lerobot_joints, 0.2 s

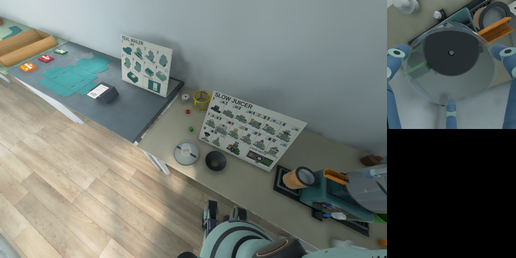R joints 56 5 105 9 64 -76, 235 -342 1059, 0 0 -100, 96 27 0, 125, tips 0 -72 148, 60 34 147, -60 34 147. Torso joints 228. Base. Camera 42 226 1462, 52 12 -85, 23 -97 0
{"j1.pos": 56.4, "j2.pos": 5.5, "j3.pos": 105.4, "j4.pos": 8.9, "j5.pos": 64.0, "j6.pos": -75.8, "grip.pos": 88, "thumb_x.pos": 0.0, "thumb_y.pos": -72.3, "thumb_z.pos": 147.7, "index_x.pos": 60.5, "index_y.pos": 33.9, "index_z.pos": 147.0, "middle_x.pos": -60.5, "middle_y.pos": 34.2, "middle_z.pos": 147.0, "t1.pos": 228.2, "forward.pos": 0.0, "left.pos": 0.0, "turn_left.pos": 0.0}

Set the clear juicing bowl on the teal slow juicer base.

{"j1.pos": 55.7, "j2.pos": 6.4, "j3.pos": 106.5, "j4.pos": 8.4, "j5.pos": 62.0, "j6.pos": -75.2, "grip.pos": 78, "thumb_x.pos": 0.0, "thumb_y.pos": -50.3, "thumb_z.pos": 149.8, "index_x.pos": 28.4, "index_y.pos": 15.1, "index_z.pos": 147.0, "middle_x.pos": -28.6, "middle_y.pos": 17.0, "middle_z.pos": 147.5, "t1.pos": 228.2, "forward.pos": 0.0, "left.pos": 0.0, "turn_left.pos": 0.0}
